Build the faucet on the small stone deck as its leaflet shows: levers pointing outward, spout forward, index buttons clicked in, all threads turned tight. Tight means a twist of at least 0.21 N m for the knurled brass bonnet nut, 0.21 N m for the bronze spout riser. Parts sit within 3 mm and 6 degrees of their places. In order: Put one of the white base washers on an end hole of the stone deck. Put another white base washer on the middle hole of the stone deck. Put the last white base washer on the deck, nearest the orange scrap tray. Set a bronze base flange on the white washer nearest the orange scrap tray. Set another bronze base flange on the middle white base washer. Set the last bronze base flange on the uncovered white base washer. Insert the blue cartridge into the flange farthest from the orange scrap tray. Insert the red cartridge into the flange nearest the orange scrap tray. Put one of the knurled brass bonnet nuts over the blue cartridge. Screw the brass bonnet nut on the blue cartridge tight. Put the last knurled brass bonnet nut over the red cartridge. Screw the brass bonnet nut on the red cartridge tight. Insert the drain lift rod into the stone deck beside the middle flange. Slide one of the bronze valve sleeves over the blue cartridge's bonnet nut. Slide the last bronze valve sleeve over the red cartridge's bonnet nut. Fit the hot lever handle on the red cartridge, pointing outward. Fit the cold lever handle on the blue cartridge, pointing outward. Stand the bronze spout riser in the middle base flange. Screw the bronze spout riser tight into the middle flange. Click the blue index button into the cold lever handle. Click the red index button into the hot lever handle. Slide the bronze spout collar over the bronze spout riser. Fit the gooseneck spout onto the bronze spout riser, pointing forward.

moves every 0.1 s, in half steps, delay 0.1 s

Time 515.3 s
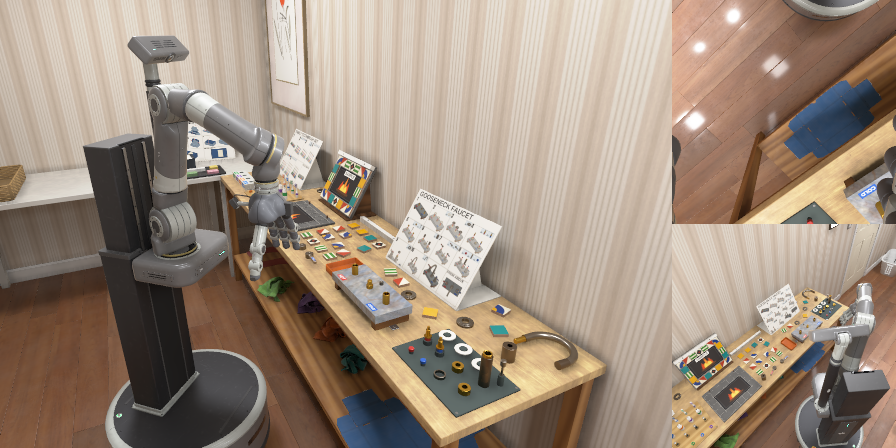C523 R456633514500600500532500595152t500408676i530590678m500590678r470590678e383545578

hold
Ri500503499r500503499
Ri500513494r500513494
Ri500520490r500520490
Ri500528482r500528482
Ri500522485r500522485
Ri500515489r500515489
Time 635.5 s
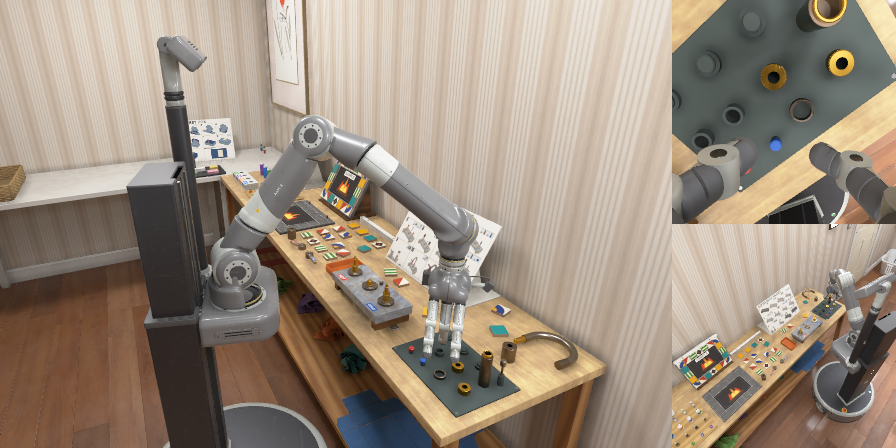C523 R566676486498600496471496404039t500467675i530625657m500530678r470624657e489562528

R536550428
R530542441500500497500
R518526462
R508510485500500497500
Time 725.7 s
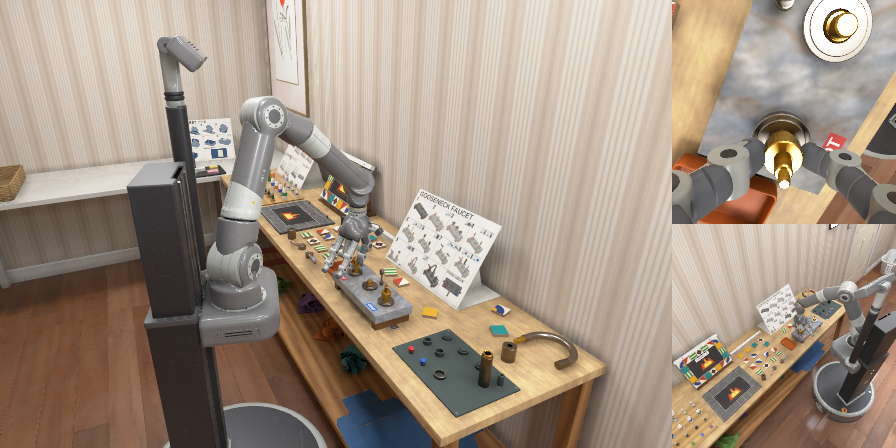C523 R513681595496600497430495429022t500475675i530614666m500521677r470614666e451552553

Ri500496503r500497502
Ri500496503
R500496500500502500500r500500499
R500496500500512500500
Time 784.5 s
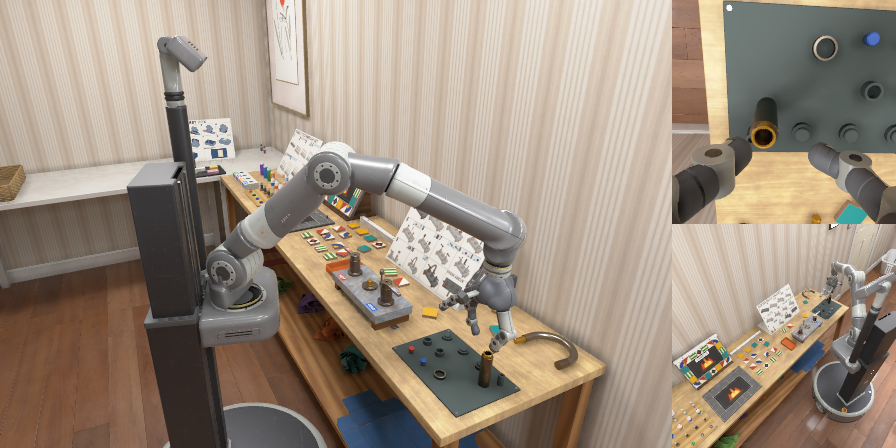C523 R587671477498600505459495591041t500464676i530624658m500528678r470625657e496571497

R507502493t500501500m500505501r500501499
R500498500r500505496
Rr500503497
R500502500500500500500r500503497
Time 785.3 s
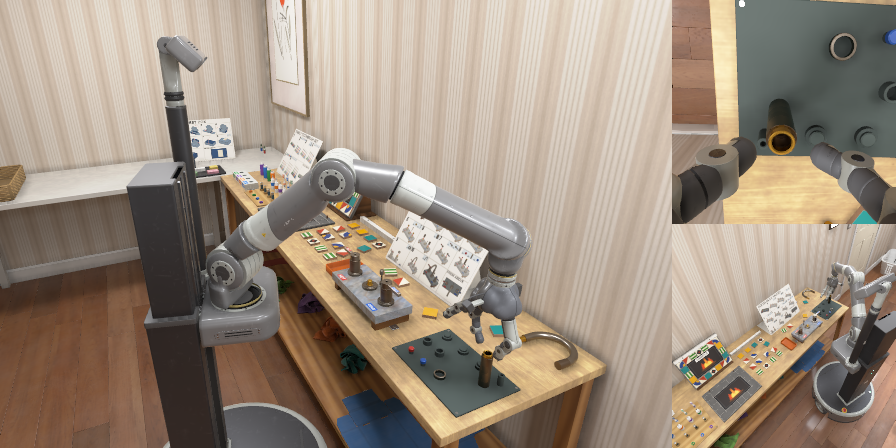C523 R589675475498600504458496591041t500467675i530624657m500531678r470624657e499575495

R500540500
R500526500
R500512500
hold
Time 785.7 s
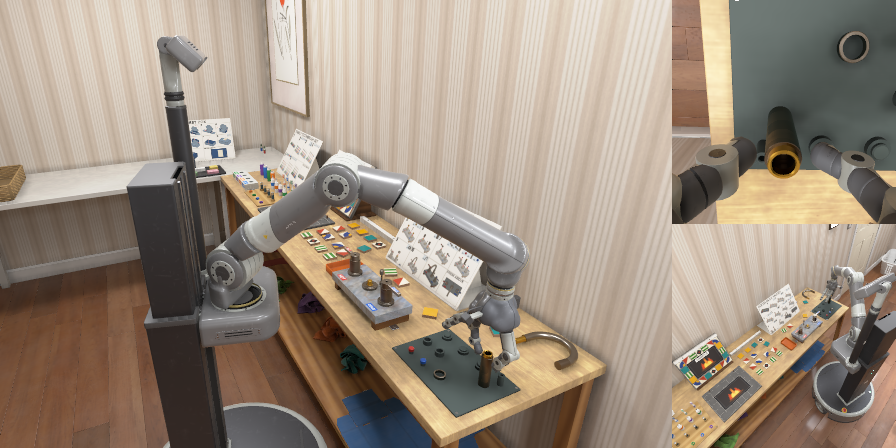C523 R589683475498600504458495591041t500467675i530624657m500531678r470625657e501577495

hold
hold
Rt500504500m500495500
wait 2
Rt500504500m500495500
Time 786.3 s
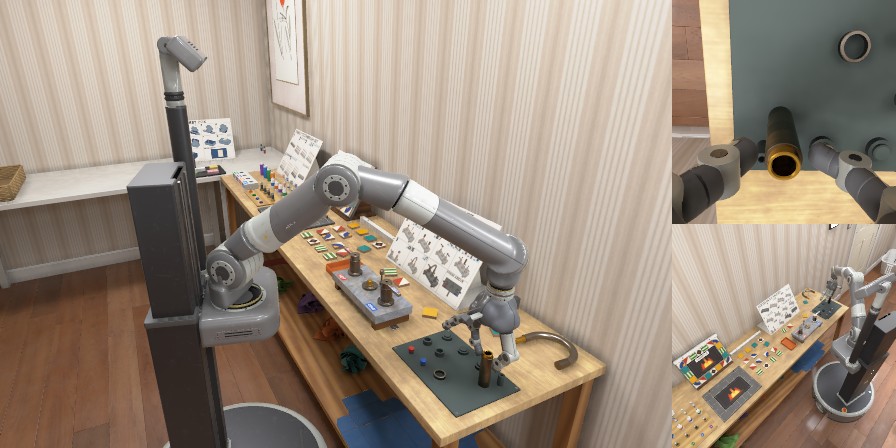C523 R589683475498600504458496591036t500469675i530624657m500528678r470625657e501577494

Rt500504500m500495500
hold
Rt500504500m500495500
Rm500495500
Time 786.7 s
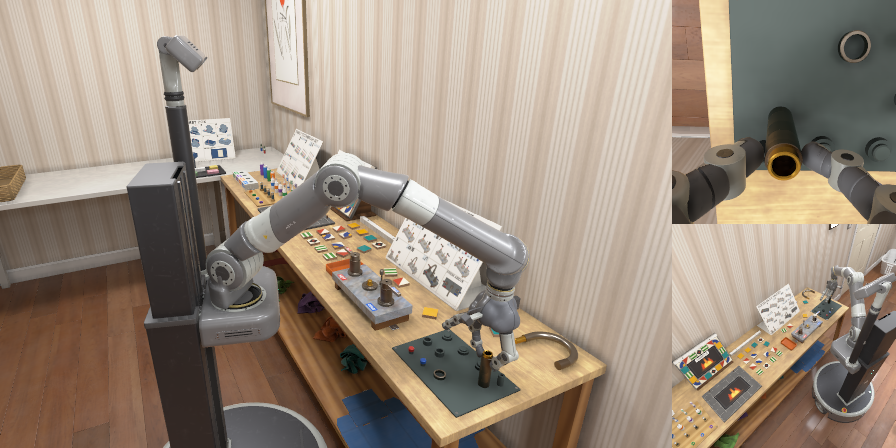C523 R589683475498600504458496591026t500473675i530624657m500523678r470625657e501577494

Rt500500501m500501500
Rt500508497i500497503m500485494r500497503
Rt500519493i500495505m500470486r500493506
Rt500527488i500493506m500459478
R500496500i500492506m500461479r500492506
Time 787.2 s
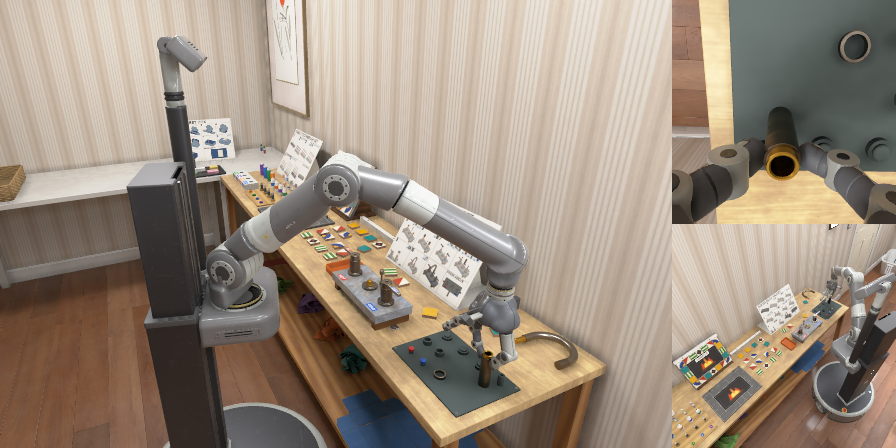C523 R589683475498600504458496591021t500475675i530622660m500519677r470621661e501577494

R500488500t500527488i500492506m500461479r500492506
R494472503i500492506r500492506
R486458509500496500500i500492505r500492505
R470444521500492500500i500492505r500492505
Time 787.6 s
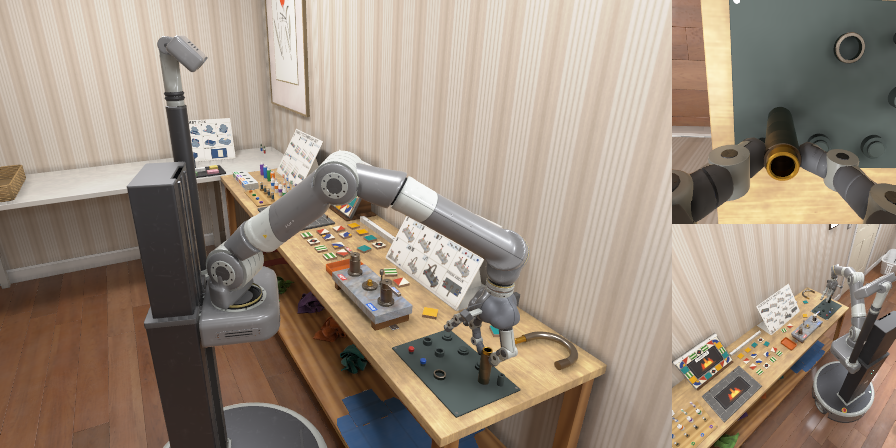C523 R588680475498600504458496591020t500476675i530612667m500519677r470612667e500576495

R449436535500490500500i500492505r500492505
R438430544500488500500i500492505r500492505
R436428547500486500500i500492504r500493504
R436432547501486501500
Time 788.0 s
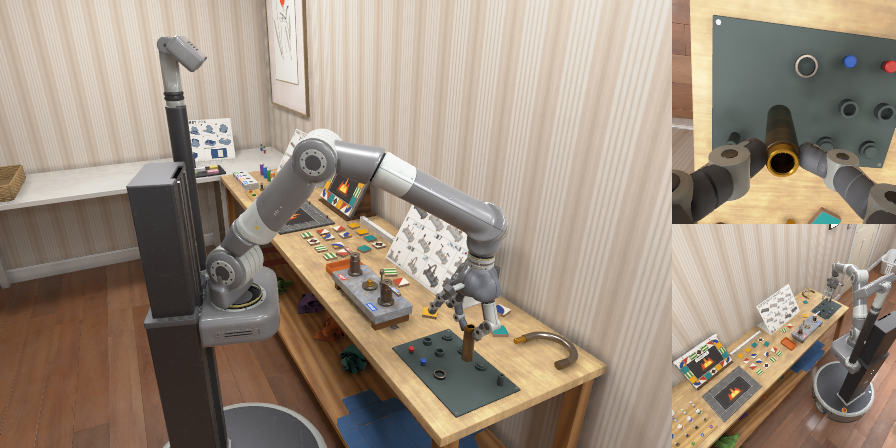C523 R577665483499600504450496587001t500482673i530602673m500507672r470602673e489564499

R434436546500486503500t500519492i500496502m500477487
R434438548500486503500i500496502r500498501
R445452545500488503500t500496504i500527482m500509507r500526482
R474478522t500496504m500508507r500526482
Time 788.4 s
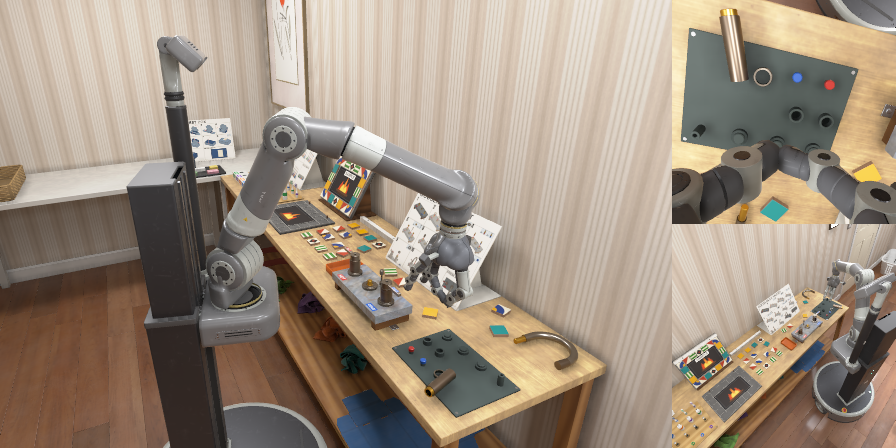C523 R562651493499600503441497581000t500486672i530597676m500503671r470599675e472553505

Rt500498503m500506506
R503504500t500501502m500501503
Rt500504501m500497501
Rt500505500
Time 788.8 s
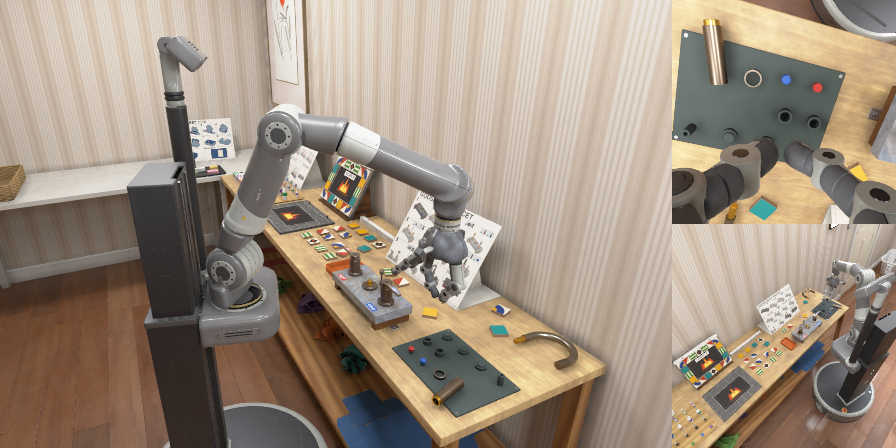C523 R561650495497600503440496580003t500484676i530624657m500510678r470624658e469551507

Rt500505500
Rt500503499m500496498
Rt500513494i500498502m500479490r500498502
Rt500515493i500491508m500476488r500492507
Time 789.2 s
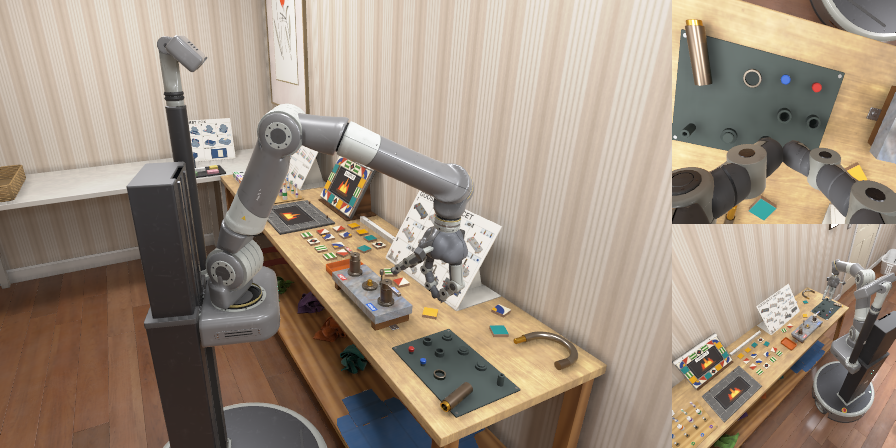C523 R561650495497600503440496580000t500488676i530624657m500508678r470624657e469551507

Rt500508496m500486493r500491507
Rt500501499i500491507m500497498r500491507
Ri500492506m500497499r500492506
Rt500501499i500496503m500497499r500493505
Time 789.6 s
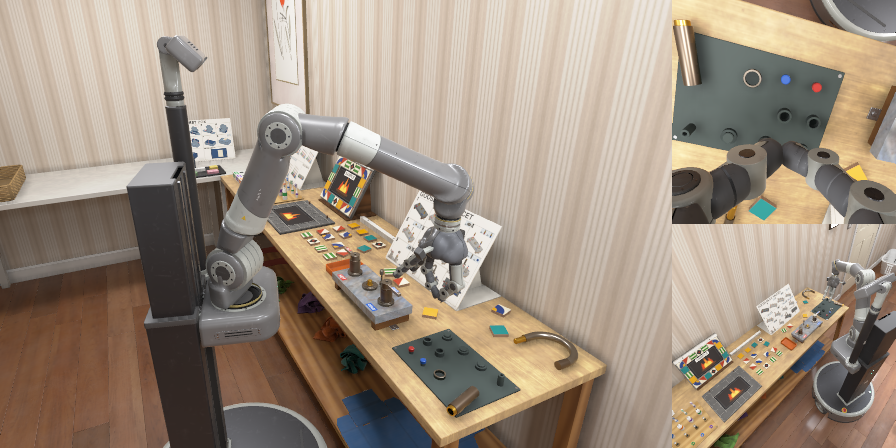C523 R561650495497600503440496580000t500487676i530615665m500507678r470615665e469551507

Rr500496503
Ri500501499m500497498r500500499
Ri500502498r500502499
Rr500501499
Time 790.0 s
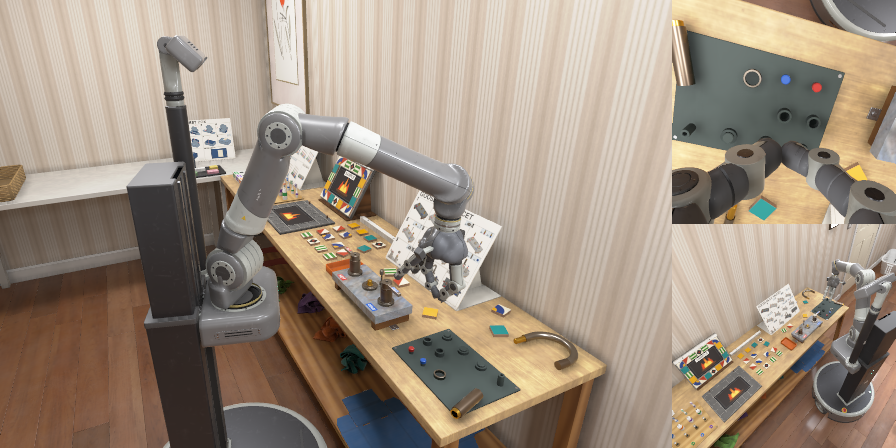C523 R561650495497600503440496580000t500487675i530612667m500507678r470610668e469551507

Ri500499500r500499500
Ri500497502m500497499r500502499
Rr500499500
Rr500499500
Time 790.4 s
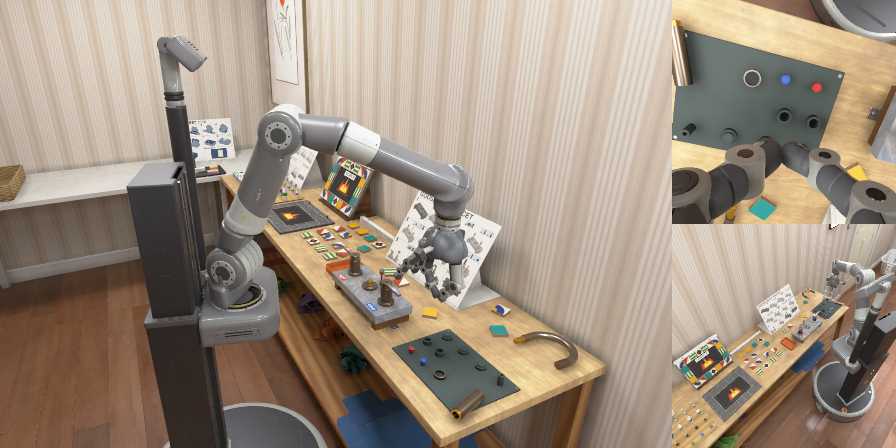C523 R561650495497600503440496580000t500487675i530611667m500507678r470613667e469551507

R502496483503500494500t500499499i500501499m500499499r500501499
R508490456508500488500t500491500i500507495m500509500
R509486443512500487500t500482501i500512491m500520501r500516488
R509490449509500487500t500481501i500513490m500523501r500516488
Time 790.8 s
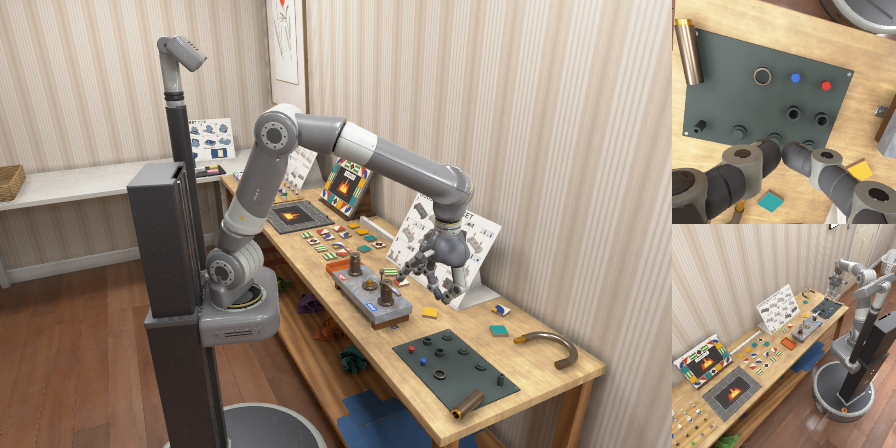C523 R562649489503600507440496580004t500483675i530614665m500511677r470610669e468551505

R507494460508500488500r500512490
R505494462508498488500t500493500m500508500
R507494460507500490500r500503497e493502475
R508498461508500491500e490506458
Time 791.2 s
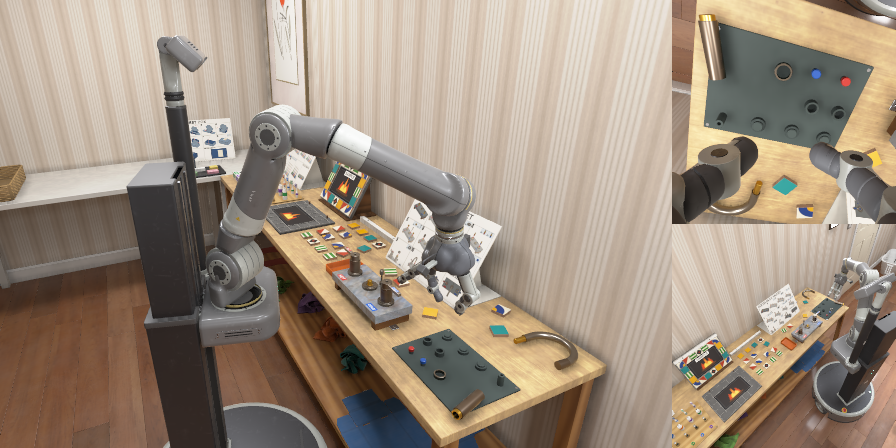C523 R564647479511598514439496579040t500467676i530625657m500530678r470623658e466551501

R507506463508500491500t500501500m500499500e486508447
R505512462507500490500e485510443
R507514463508500488500e483512441
R505514464508500488500e484516440
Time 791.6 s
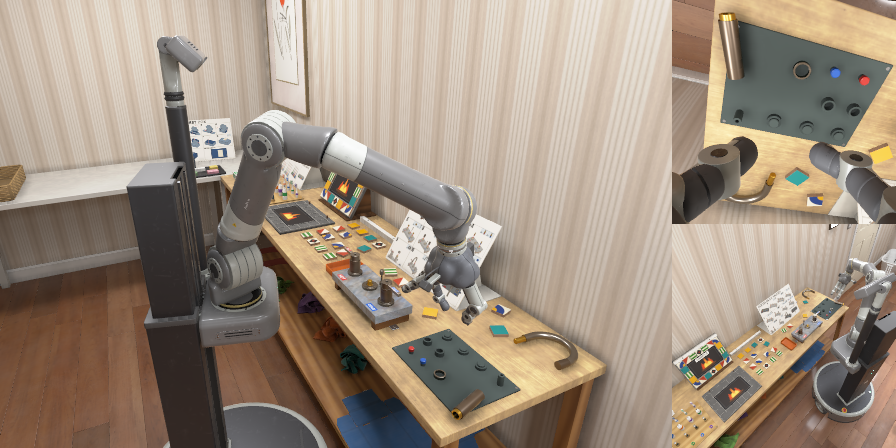C523 R565649471518596519439496579039t500468676i530625657m500530678r470625657e464553491

R507526460508500488500e486520436
R508556456508500488500e491532424
R508582456508500488500e496544415
R507594460508500488500e500548419
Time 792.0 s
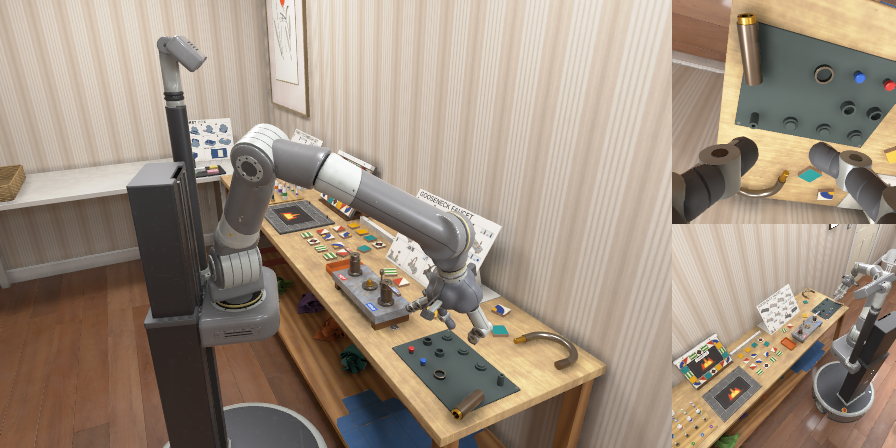C523 R567658462526593525438496579039t500468676i530625657m500530678r470625657e461558476

R506596467507500490500e505550426
R506600470505500491500e505556429
R506594473505500491500e501562431
R503576479504500493500e494560435
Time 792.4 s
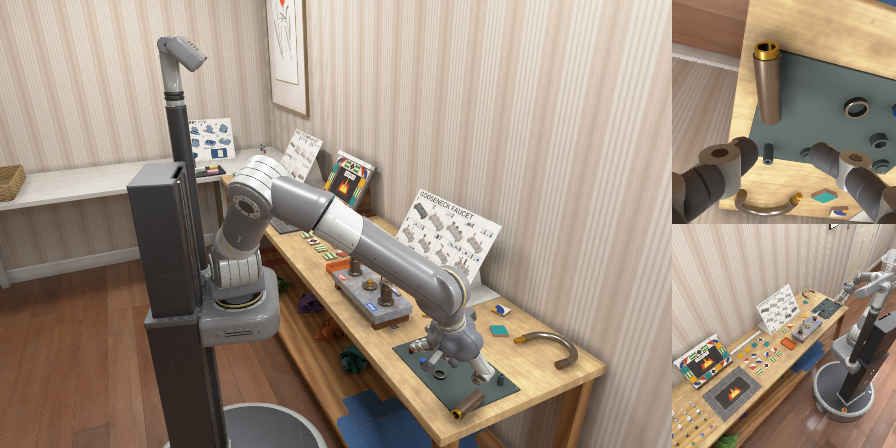C523 R569679455532590530438496578038t500468676i530625657m500530678r470625657e462570458

R501552484503500494500e492548449
R501524493e496524475
Re500506494
hold
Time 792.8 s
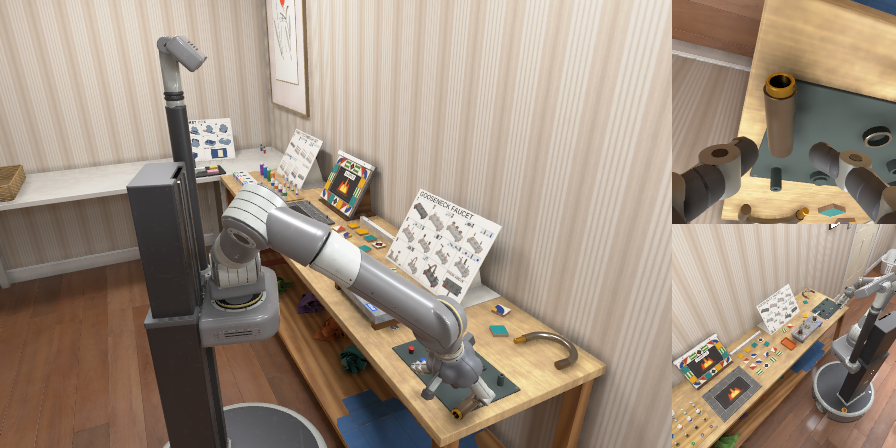C523 R570688452535588532438497578038t500468676i530625657m500530678r470625657e460580448

hold
R500512497500494500500
R501522496500490500500e506528478
R503520497e503528479
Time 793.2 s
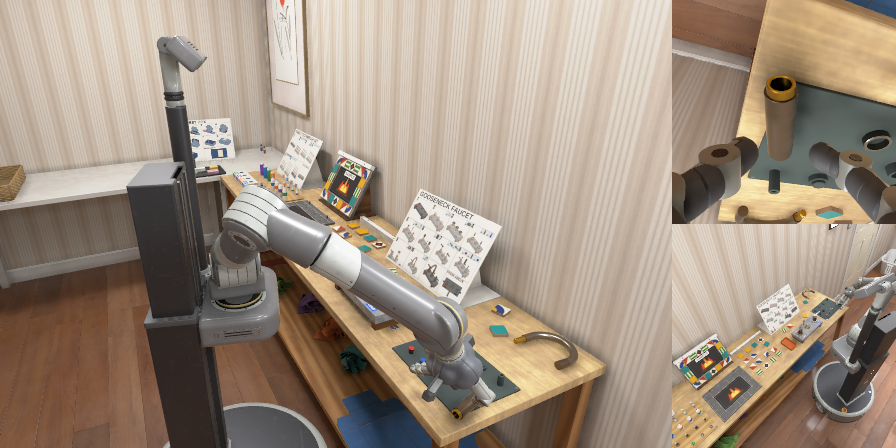C523 R569690452534588533435497576038t500468676i530625657m500530678r470625657e461581447

R500516500500498500500e499522483
R499524501e498526482
R499536499e499532477
R500532500e500530479
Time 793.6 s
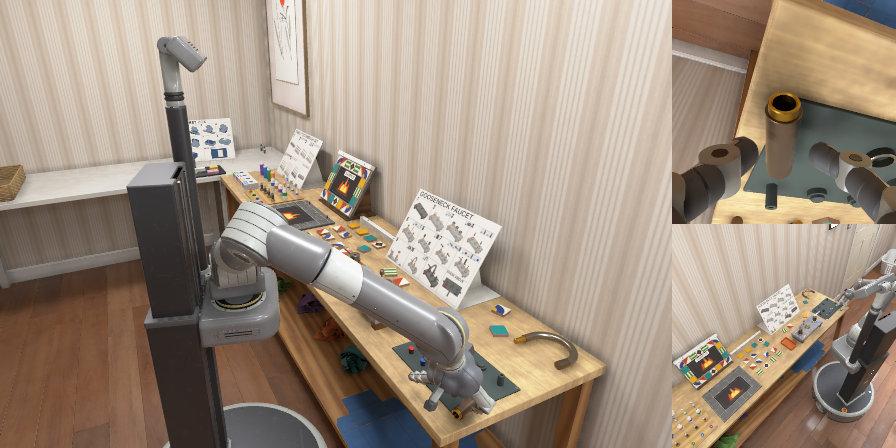C523 R570696451533588533434497575038t500468676i530625657m500530678r470625657e461587443

R501522501e501522484
R500512500e501512493
Re501504499
hold
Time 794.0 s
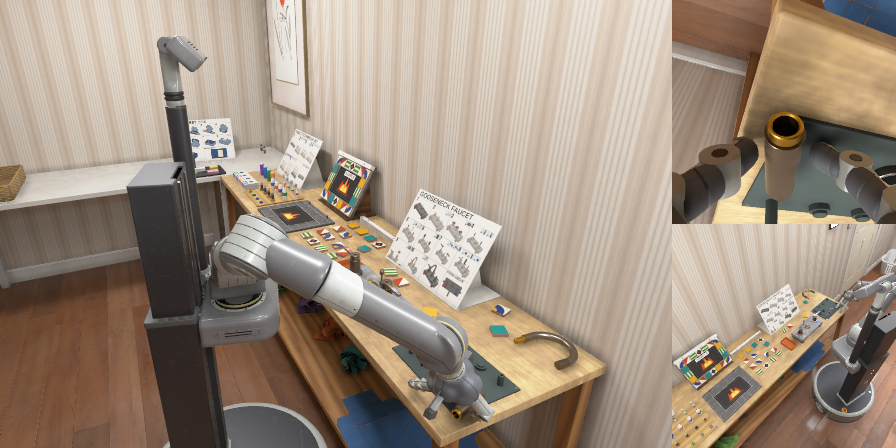C523 R570700451534588533434497575039t500468676i530625657m500530678r470625657e460591439

hold
Rt500505500m500494500
hold
Rt500505500m500494500
Rt500505500m500494500
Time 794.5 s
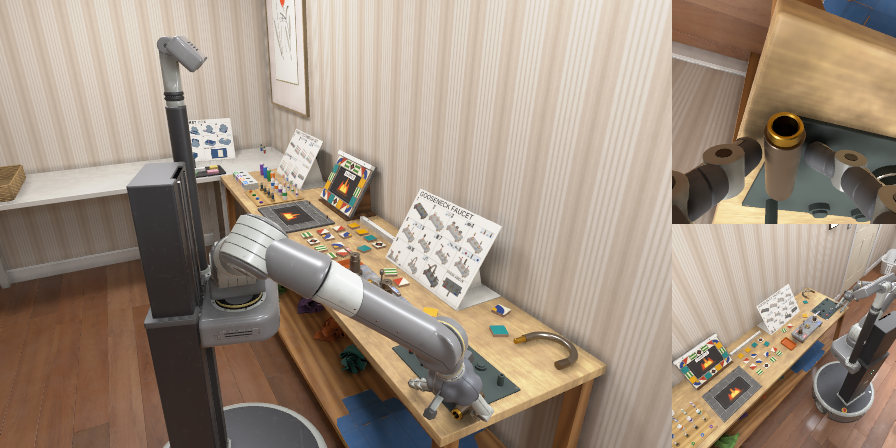C523 R570700451534588533434497575031t500472676i530625657m500525678r470625657e460591439

Rt500502500m500494500
Rt500500499m500494500
Rt500504499m500494498r500500501
Rt500514495i500497503m500481492r500495504
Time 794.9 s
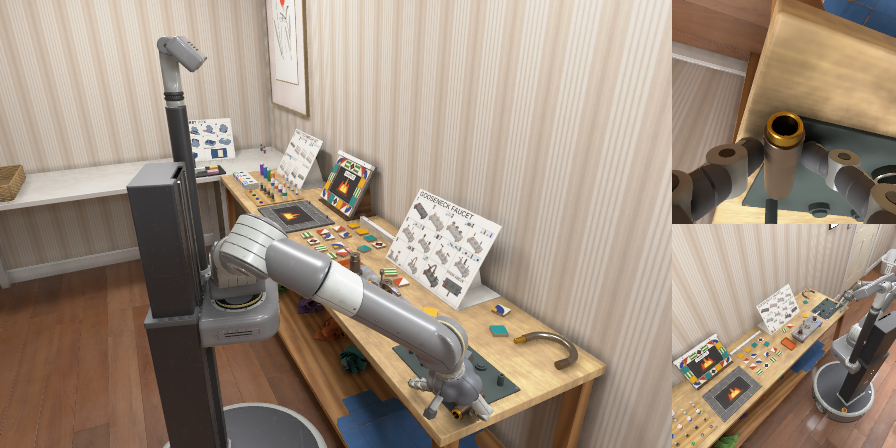C523 R570700451533588533434497575025t500473676i530625657m500521679r470625657e460591439

Rt500523491i500493506m500470485r500493506
Rt500519493i500491507m500474488r500493506
Rt500512496i500492506m500483493r500492506
Rt500510497i500492506m500485495r500492506
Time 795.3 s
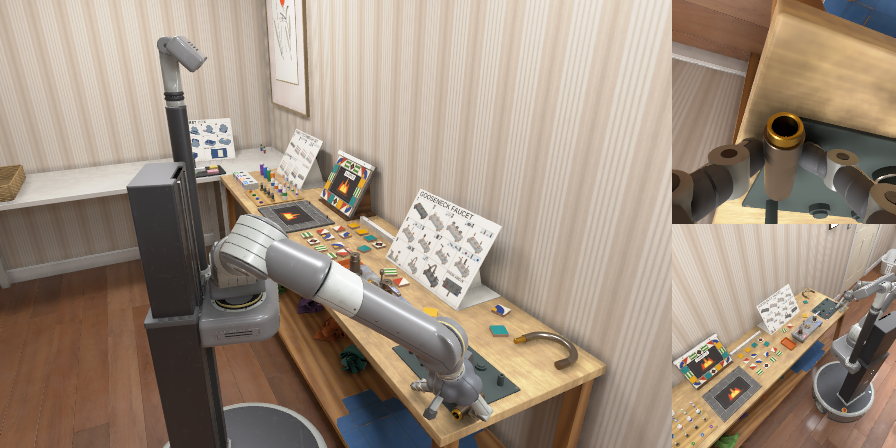C523 R570700451533588533434497575021t500475675i530617663m500520678r470618662e460591439

Ri500492505r500492506
Ri500492505r500492505
Ri500492505m500485494r500492505
R499496501i500492505r500492505
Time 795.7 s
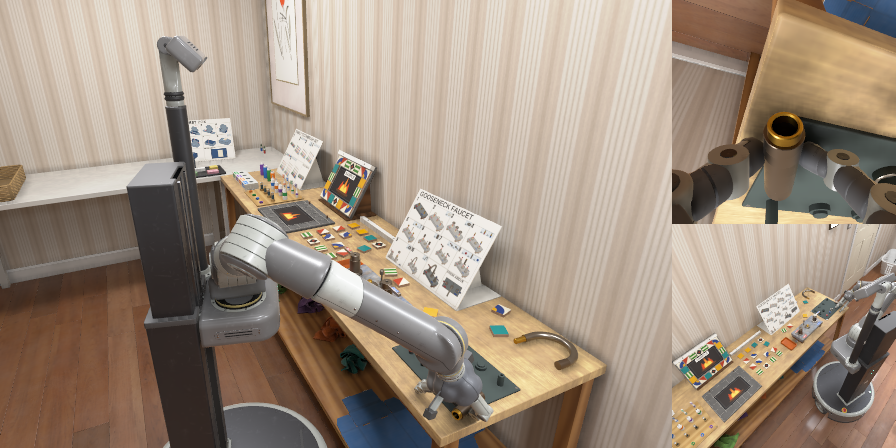C523 R570700451534588533434497575022t500475675i530608669m500520678r470608669e460591439

R499488501i500492505r500492505e494500497
R497472503500500503500i500493504r500492504e487498496
R492454509502502504500r500495502e485484505
R478436524503504508500t500513496m500481493r500497501e483460519
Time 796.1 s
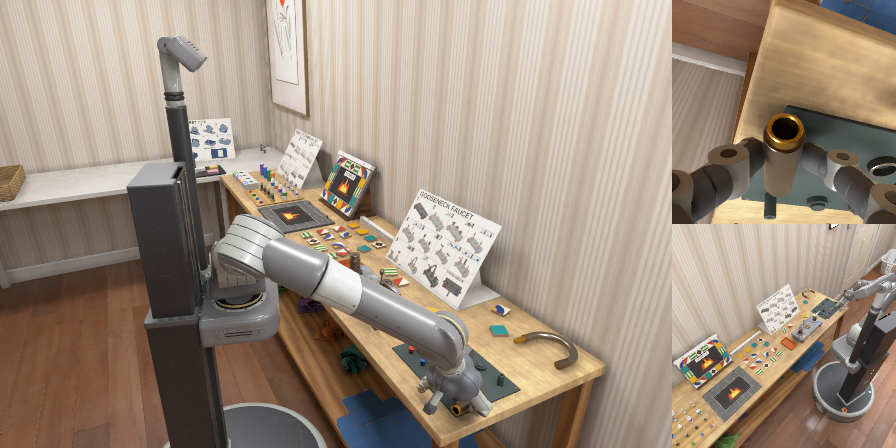C523 R569696452532589533434496575022t500475676i530599675m500520678r470599675e459591439

R462424541505508515500t500516495m500478491r500497501
R454418550507510520500t500518493i500499500m500474488
R453420555507510522500t500520492m500471486
R453420555507512522500t500522491i500499500m500468484
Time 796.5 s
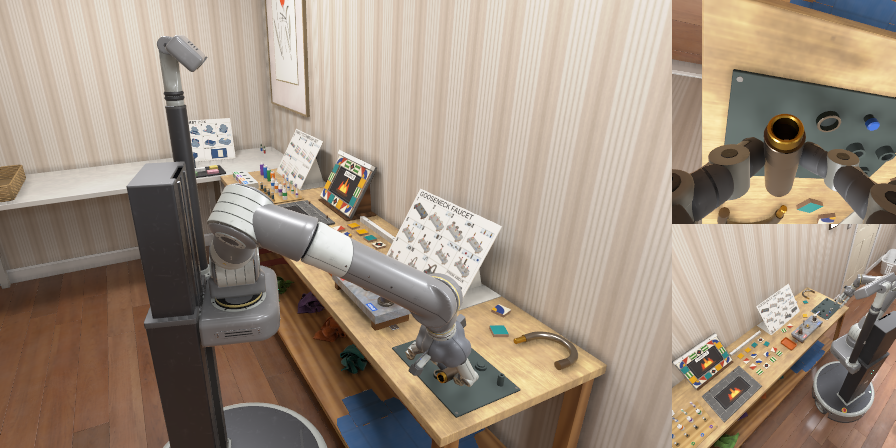C523 R561679461524591535440486579021t500475675i530597675m500520678r470595676e454579446

R450420555507512522500t500523490i500497501m500466483
R449420556508510524500
R452422559507510525500
R453430563506512527500
